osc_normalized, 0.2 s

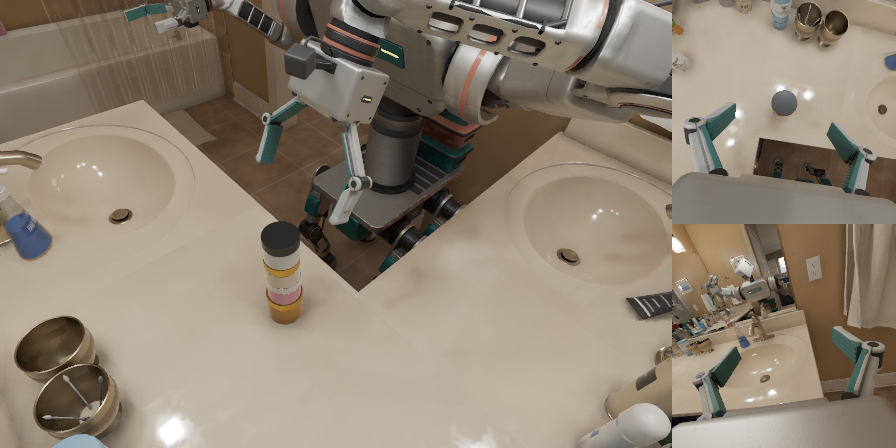R 497 -543 225, 99 11 -7, 10 -99 -8, 144. L 639 284 278, 41 -1 -91, -1 -100 0, 144. Camera 887 592 627, -50 -47 -72, -73 69 6

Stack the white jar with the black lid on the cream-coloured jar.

[0.000, 0.000, 0.000, 0.000, 0.000, 0.000, -1.00, -0.059, 0.000, 0.127, 0.000, 0.000, 0.000, -1.00]
